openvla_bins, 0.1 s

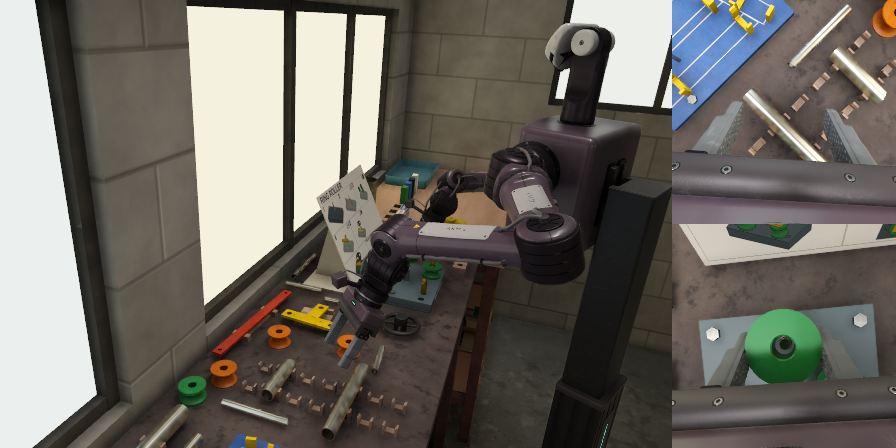R 232 96 1673, -45 76 47, 36 -33 87, 59. L 4 258 1077, -48 86 17, -34 -36 87, 76. Base. Camera 822, 4 -93 -37

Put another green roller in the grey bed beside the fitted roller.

128 130 128 128 128 128 114 128 128 128 128 128 128 176 128 128 128
